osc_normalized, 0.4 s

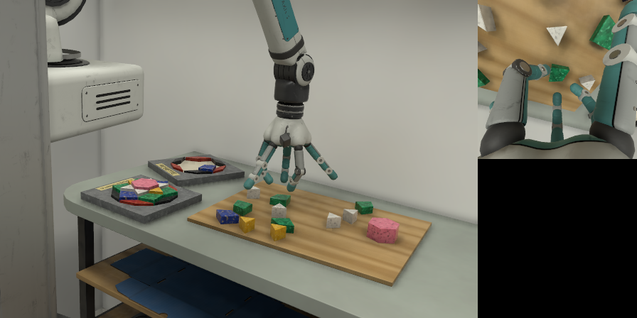R 589 -202 68, 0 0 -100, 64 77 0, 48, tips 0 -32 147, 111 -36 131, 19 26 147, -19 26 147, -113 -36 129. Base. Camera -445 -509 416, 89 36 -27, 39 -92 7

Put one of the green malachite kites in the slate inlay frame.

[0.004, -0.001, -0.195, 0.000, 0.000, 0.000, 0.53, 0.000, 0.038, 0.000, 0.000, 0.000, 0.000, -0.020, -0.032, 0.000, 0.026, -0.032, 0.000, 0.000, 0.000, 0.000, 0.000, 0.000, 0.000]
